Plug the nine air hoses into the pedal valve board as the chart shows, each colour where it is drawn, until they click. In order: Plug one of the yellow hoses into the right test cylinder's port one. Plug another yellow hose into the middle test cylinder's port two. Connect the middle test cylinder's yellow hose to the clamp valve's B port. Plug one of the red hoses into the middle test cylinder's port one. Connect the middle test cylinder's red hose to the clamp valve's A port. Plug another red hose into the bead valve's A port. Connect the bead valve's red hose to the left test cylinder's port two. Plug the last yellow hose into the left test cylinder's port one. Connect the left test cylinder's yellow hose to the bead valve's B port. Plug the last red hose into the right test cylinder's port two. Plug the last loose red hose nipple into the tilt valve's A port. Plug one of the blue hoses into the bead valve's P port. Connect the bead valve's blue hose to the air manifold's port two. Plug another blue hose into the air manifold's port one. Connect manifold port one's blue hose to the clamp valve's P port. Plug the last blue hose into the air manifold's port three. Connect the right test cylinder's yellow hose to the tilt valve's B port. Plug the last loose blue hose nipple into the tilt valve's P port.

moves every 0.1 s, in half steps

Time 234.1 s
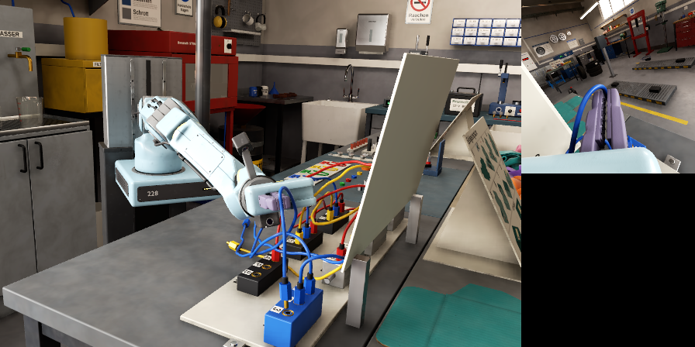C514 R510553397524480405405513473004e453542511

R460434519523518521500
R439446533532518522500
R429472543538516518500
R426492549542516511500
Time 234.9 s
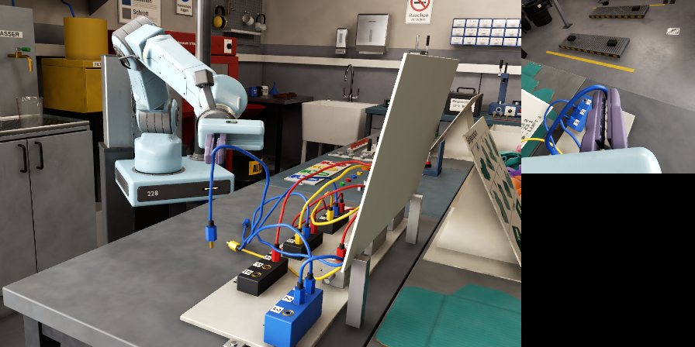C514 R483543416502536407400500498004e431498521

R443522560548508499500
R446524557550502500500e451468519
R451528553550496500500e442486510
R452534551548490499500e437498502
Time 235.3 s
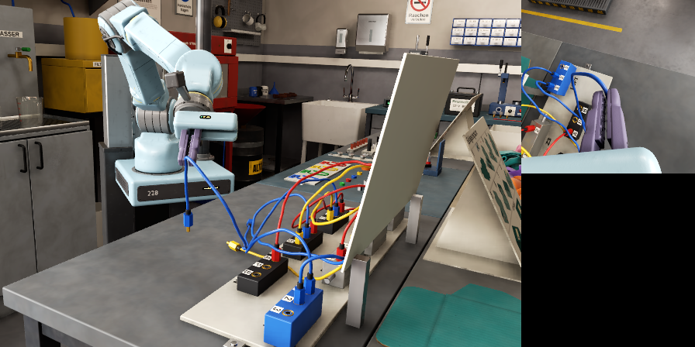C514 R471548429500567425400499500004e421490526

R454538550546486500500e436512497
R457542545545482501500
R462544541544478503500
R467546539540474506500
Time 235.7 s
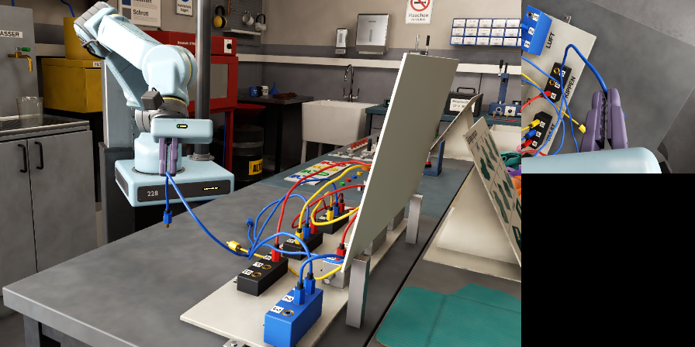C514 R462556439507587451401500486004e408493525

R471550537539472508500
R476552528535468507500
R482550520529464509500
R487546516524462511500
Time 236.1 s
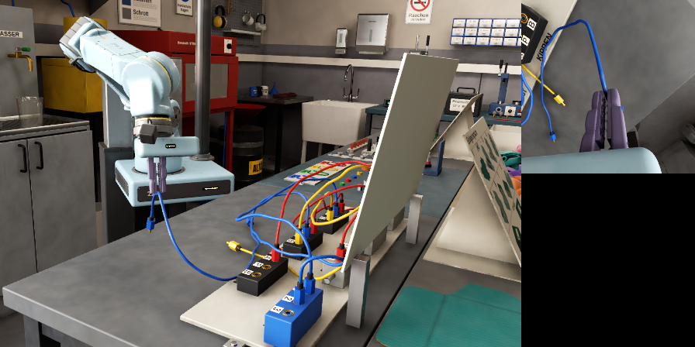C514 R457567446509597477407500463004e403502521

R490546515521460511500
R492552514519458510500
R493560508517460511500
R504574497512470511500e519564469
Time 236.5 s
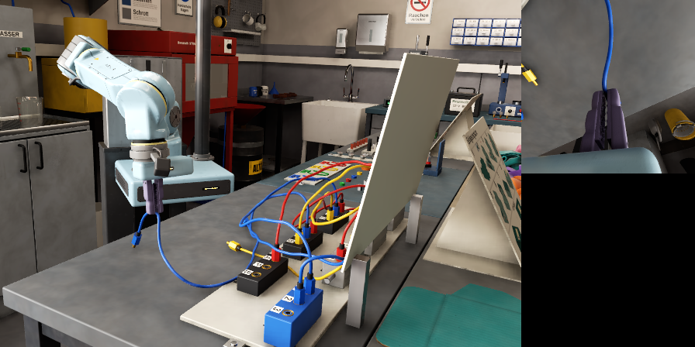C514 R455578449506600494423500436004e403513516

R516586488509482509500
R528588474505490507500
R536578467504494505500
R532560470
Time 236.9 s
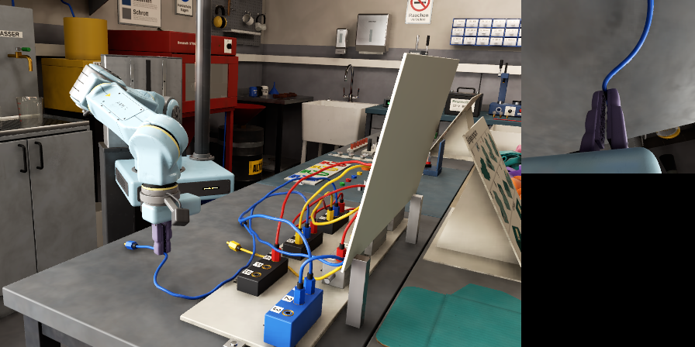C514 R460596444501600500430501429004e414528509

R520540479
R508518489
hold
hold
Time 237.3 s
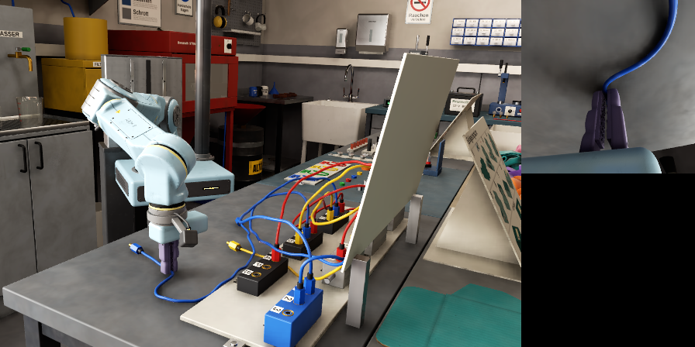C514 R463601441501600500430500429004e418533508

hold
R500500500500500500512
hold
hold
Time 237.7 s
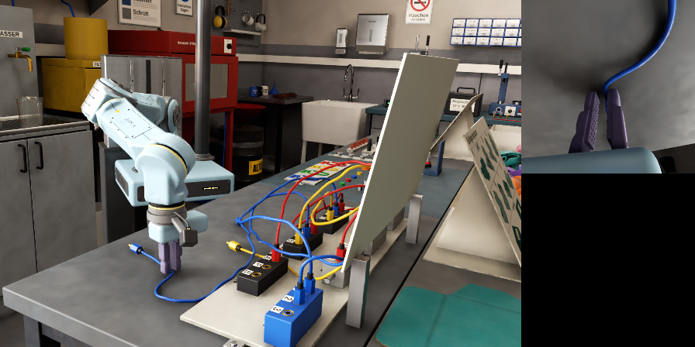C514 R463601441501600500430500429016e418533508

hold
R500496500
R498474499501500503500
R493454505504500505500
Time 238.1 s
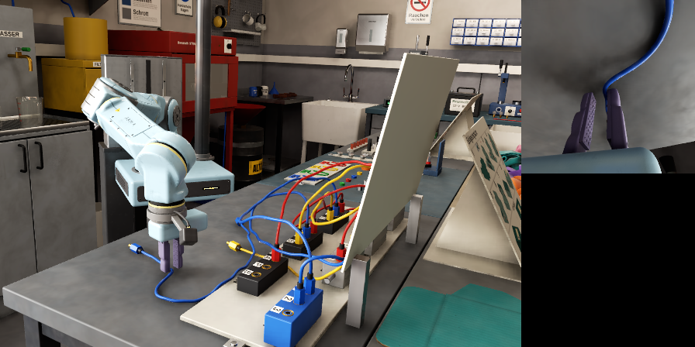C514 R463599441500600500430500429016e419532508

R472450526510500510500
R449460548515500515500
R434478562516500516500
R434496567516502516500e446466516
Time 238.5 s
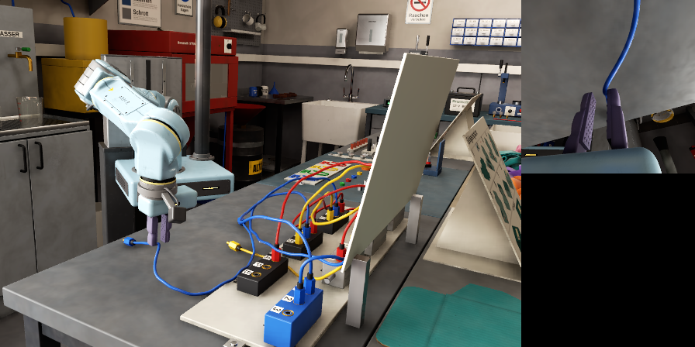C514 R456591448492599507430500428016e413522511

R449514552514502512500
R469522531507500508500
R485518515504500505500
hold
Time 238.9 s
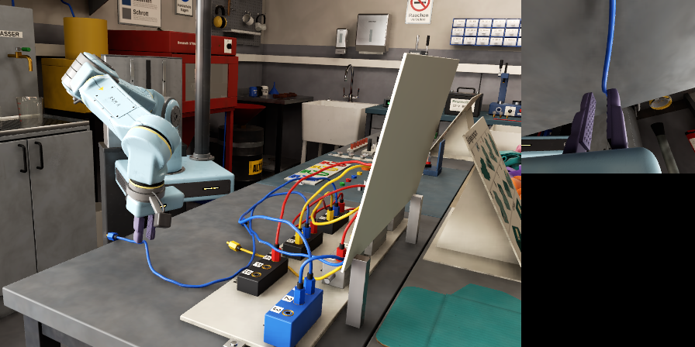C514 R446593458484598515430500429016e407520512

hold
hold
hold
R507498492497500496529
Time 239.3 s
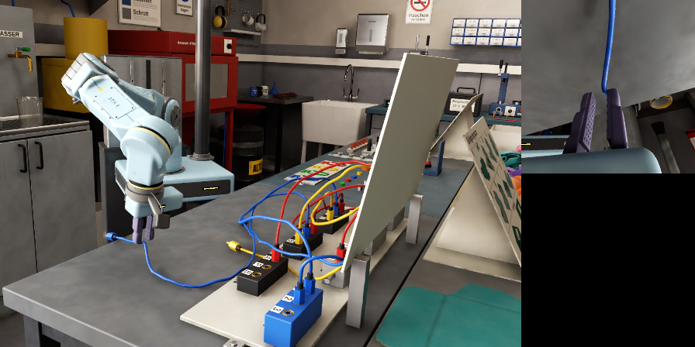C514 R446594458484598516430500429016e407521512

R515496481496500495500
R523492469492500493500
R530492462490500490500
R532490458488500489500
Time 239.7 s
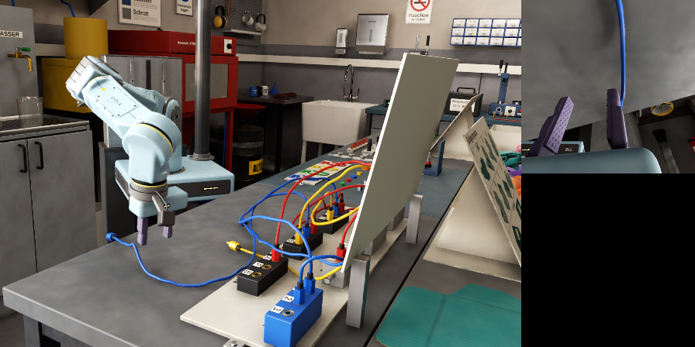C514 R450592452490599510430500429045e410522511

R532490458490500490500
R533490456490500490500
R529490459490500490500
R523494469491500491500
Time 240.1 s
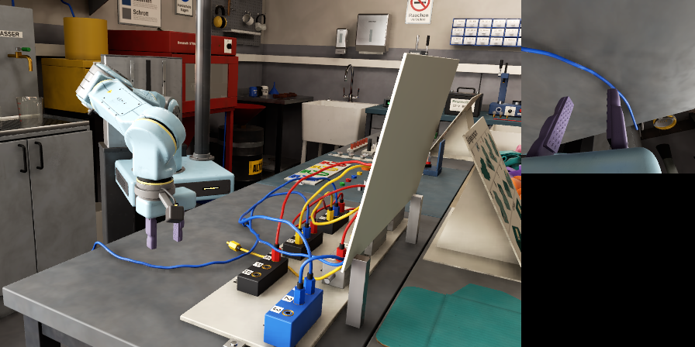C514 R457590443497600503429500429045e416526509

R515496481494500494500
R508496489
R505498496498500499500
R500500500
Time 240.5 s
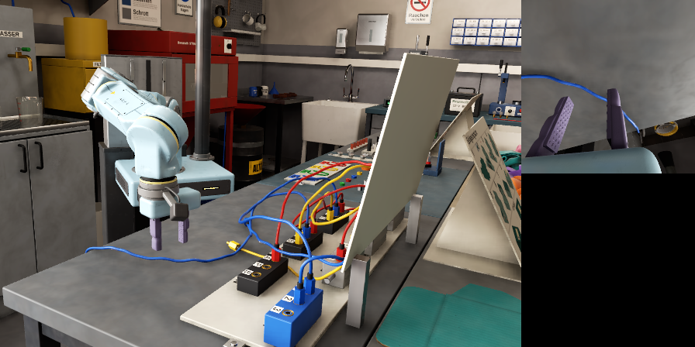C514 R460589440500600500429500429045e418527509

hold
hold
hold
hold
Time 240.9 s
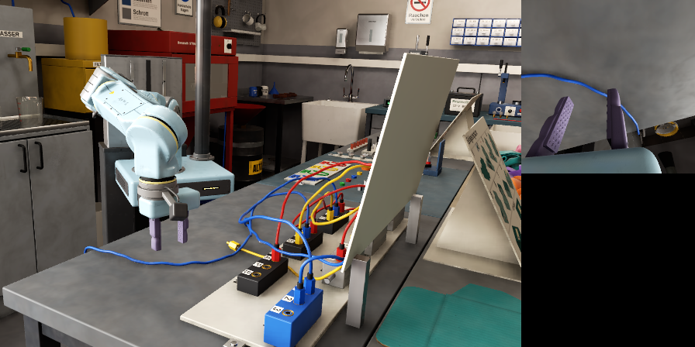C514 R459589440500600500429500429045e418527509

hold
hold
hold
hold
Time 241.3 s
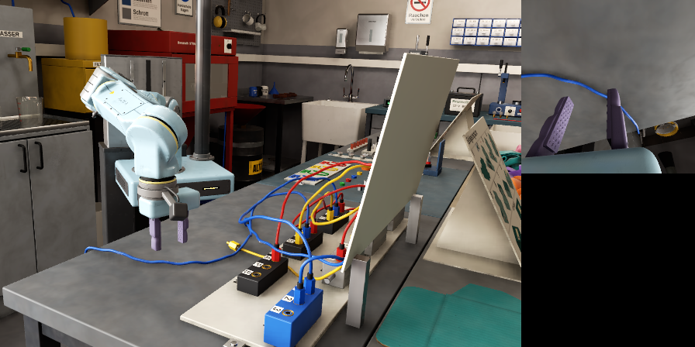C514 R459589440500600500429500429045e418527509

hold
hold
hold
hold
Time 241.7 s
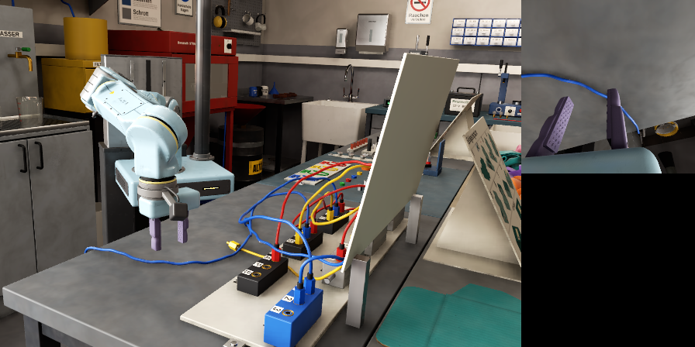C514 R459589440500600500429500429045e418527509

hold
hold
hold
hold
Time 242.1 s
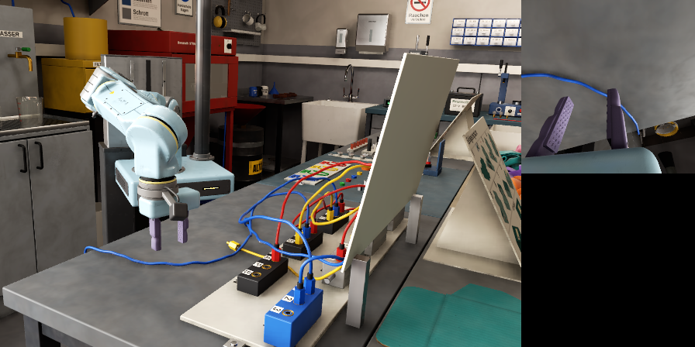C514 R459589440500600500429500429045e418527509

hold
hold
hold
hold
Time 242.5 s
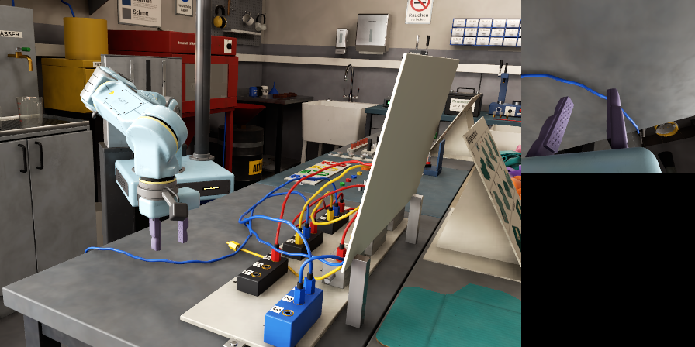C514 R459589440500600500429500429045e418527509

hold
hold
hold
hold
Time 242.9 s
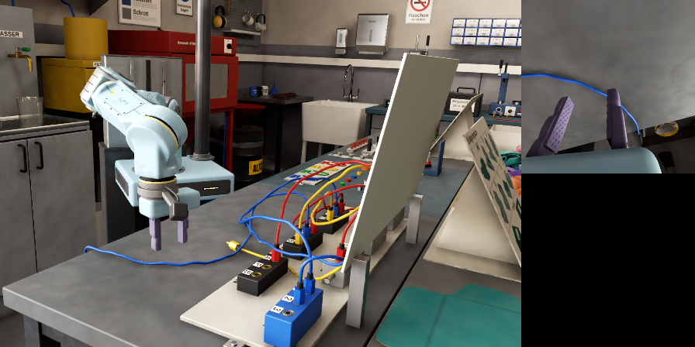C514 R459589440500600500429500429045e418527509

hold
hold
hold
hold
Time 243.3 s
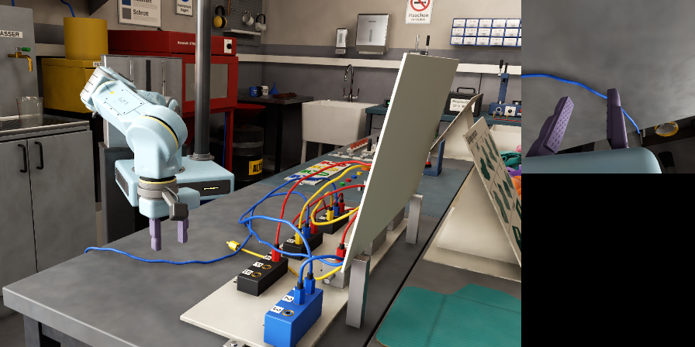C514 R459589440500600500429500429045e418527509

hold
hold
hold
hold
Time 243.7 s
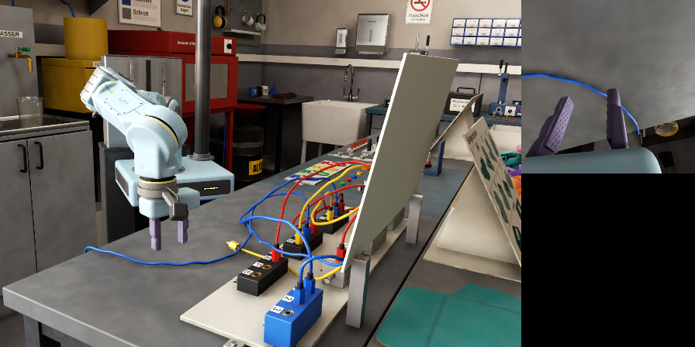C514 R459589440500600500429500429045e418527509

hold
hold
hold
hold
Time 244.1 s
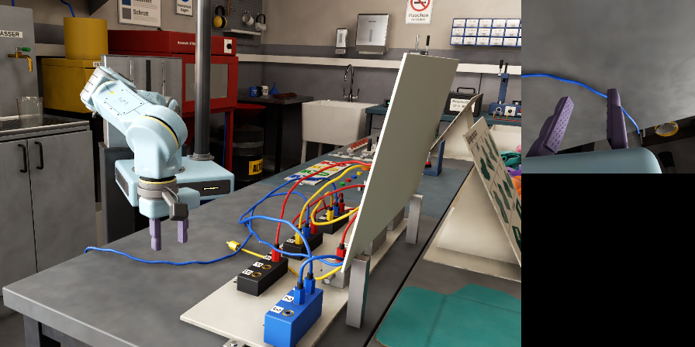C514 R459589440500600500429500429045e418527509

hold
hold
hold
hold
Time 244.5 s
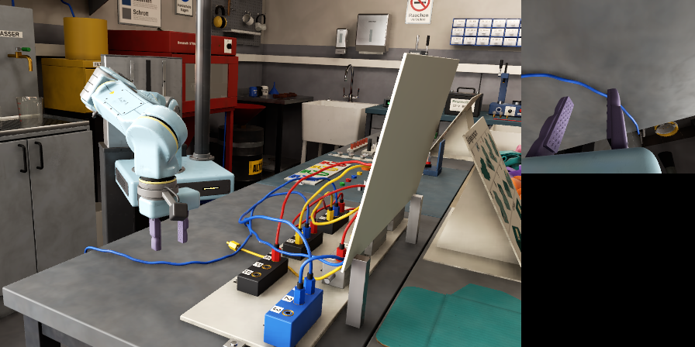C514 R459589440500600500429500429045e418527509

hold
hold
hold
hold
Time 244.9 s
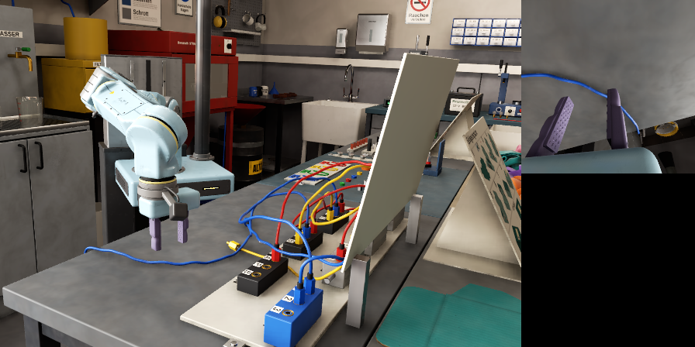C514 R459589440500600500429500429045e418527509

hold
hold
hold
hold
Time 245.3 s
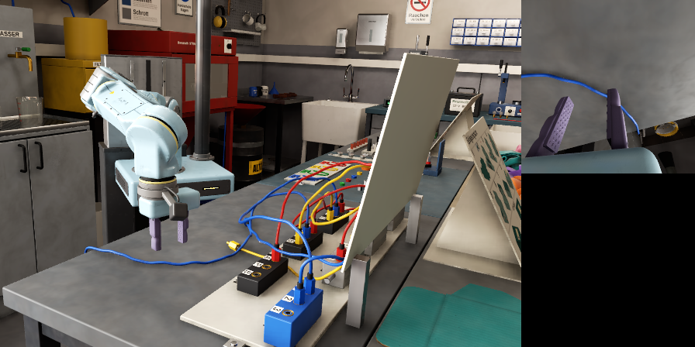C514 R459589440500600500429500429045e418527509

hold
hold
hold
hold
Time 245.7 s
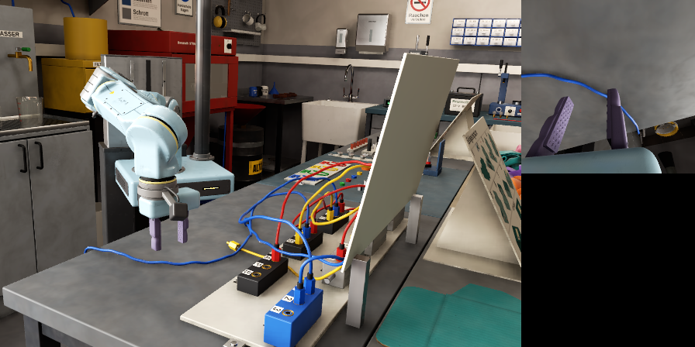C514 R459589440500600500429500429045e418527509

hold
hold
hold
hold
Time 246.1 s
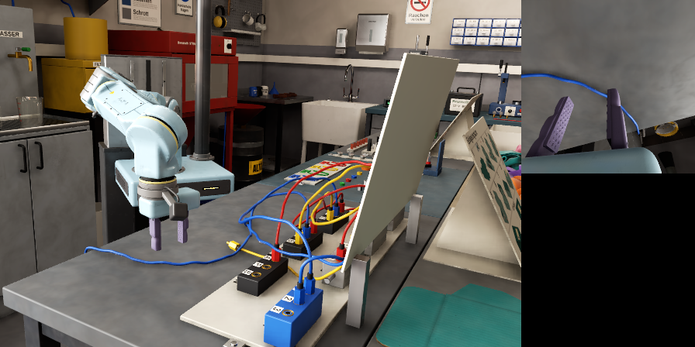C514 R459589440500600500429500429045e418527509

hold
hold
hold
hold
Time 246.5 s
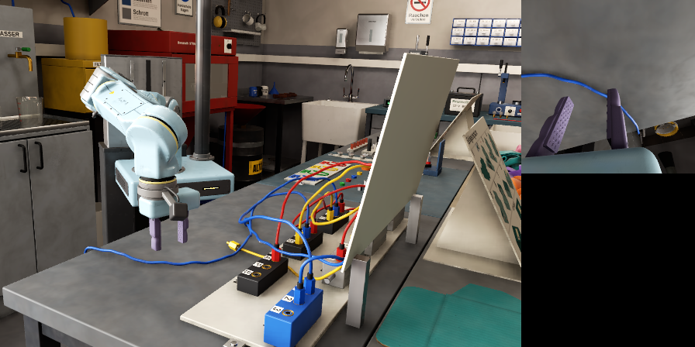C514 R459589440500600500429500429045e418527509

hold
hold
hold
hold
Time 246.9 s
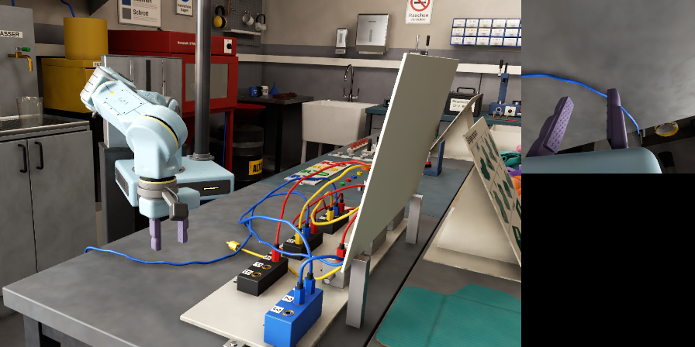C514 R459589440500600500429500429045e418527509

hold
hold
hold
hold
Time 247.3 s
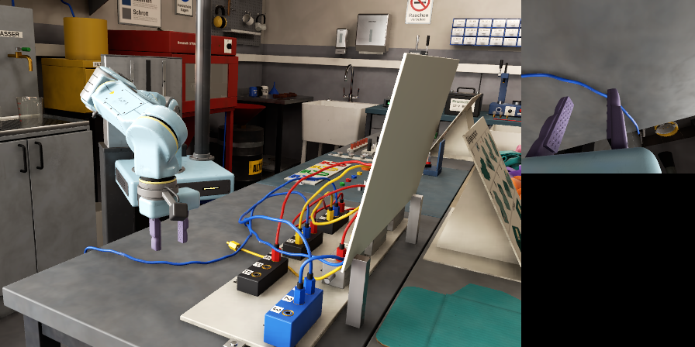C514 R459589440500600500429500429045e418527509

hold
hold
hold
hold
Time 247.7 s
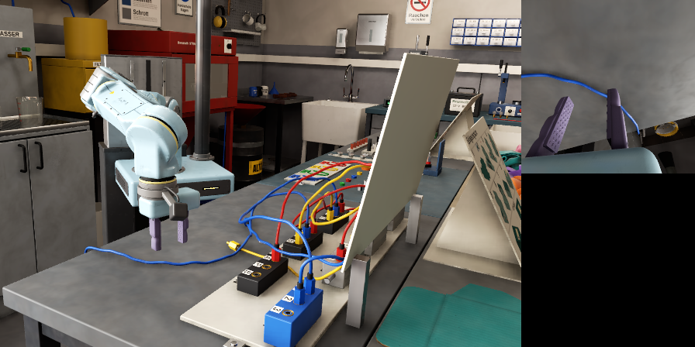C514 R459589440500600500429500429045e418527509

hold
hold
hold
hold
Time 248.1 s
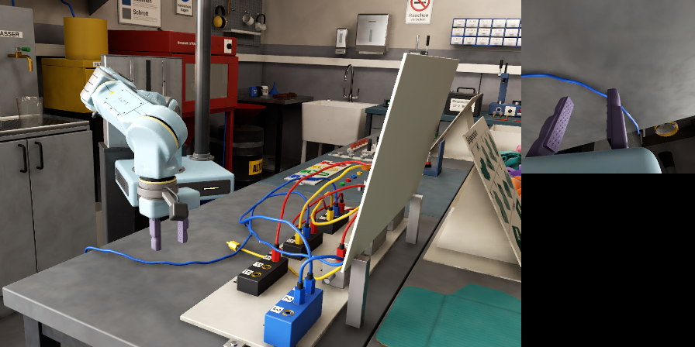C514 R459589440500600500429500429045e418527509

R481500510500498500475
R458502523500496500500e440486511
R433502536500494500500
R418508547500492500500
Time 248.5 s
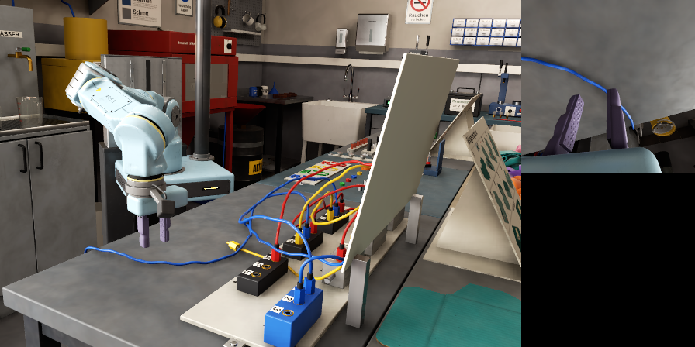C514 R451590444500600500431500427025e407524511

R409510551500490500500
R408512552500492500500
R411518552500492500500e404490539
R414522549501492498500e411500538
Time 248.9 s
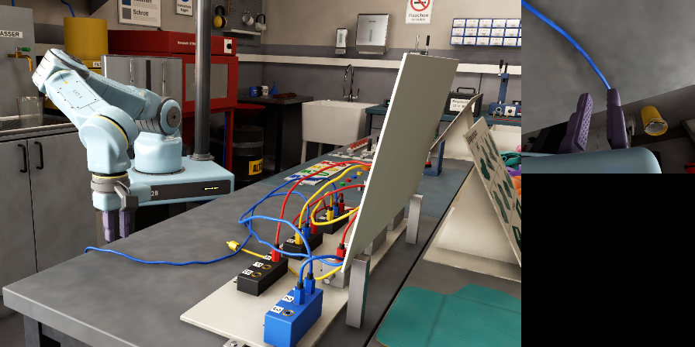C514 R432592456500600499436499423020e385519519

R433522539503494499500e435502531
R459516525e462502520
R482510513
R494504503500500500500
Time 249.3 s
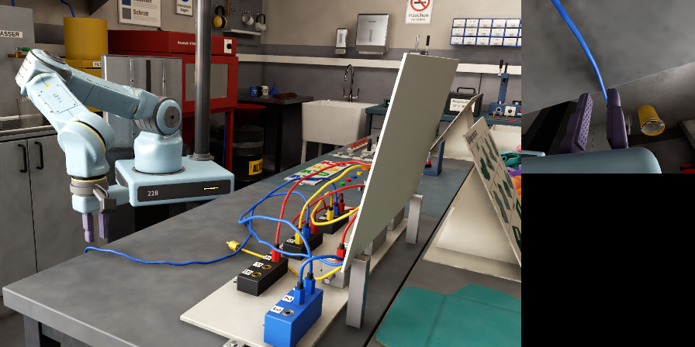C514 R422596462501600500438500421020e375520524

hold
hold
R504512500
R509526500
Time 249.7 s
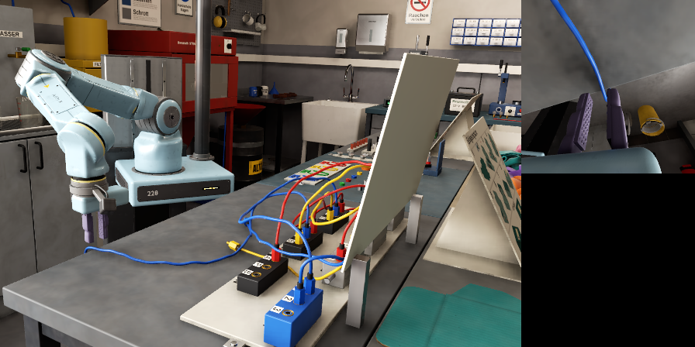C514 R422597462501600500438500421020e375520524

R507530499
R501522498
R500514500
R502508501
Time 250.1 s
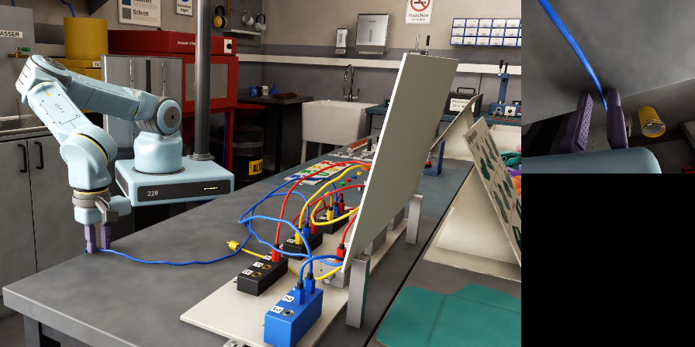C514 R423602462501600500438500421020e376523523

R504504505
R505504507
hold
R503504504
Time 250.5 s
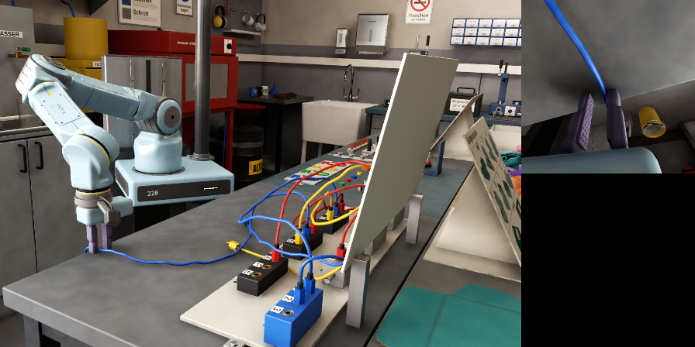C514 R423602462501600500439500421019e376523523

R502504501500500500481
hold
hold
hold
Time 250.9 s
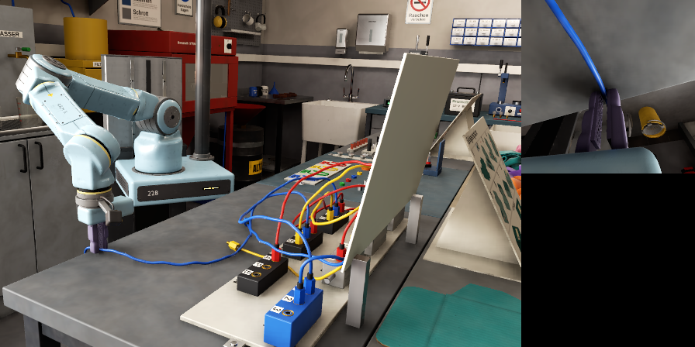C514 R424602463501600499439500421004e376523523

hold
hold
hold
hold
R495488502
